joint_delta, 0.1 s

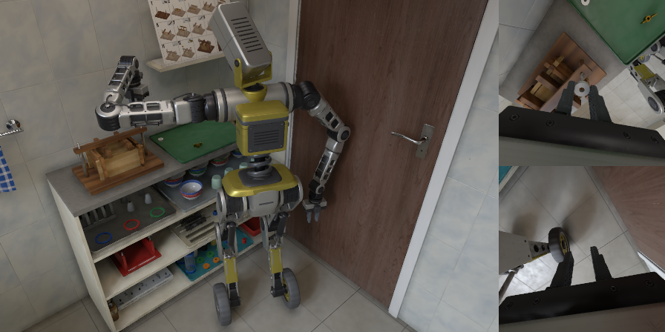R joints 16 45 -112 70 0 -23 106, 81 -330 466, 0 0 -100, 0 -100 0, 30. L joints 80 95 -59 115 100 -109 -13, 305 435 1064, 0 0 -100, -57 -82 0, 24. Torso joints 411. Base. Camera -1228 371 1743, 81 -23 -55, -27 -96 0

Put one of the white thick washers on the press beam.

L480514480517490539499476
